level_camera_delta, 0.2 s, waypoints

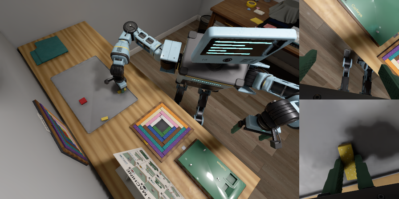R -181 928 664, 0 100 -1, -57 1 82, 21. L 451 653 236, 0 100 0, -97 0 26, 110. Base. Camera 948, 2 85 53, 100 -3 0

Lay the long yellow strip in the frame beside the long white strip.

R500485500500499500492 B500500500
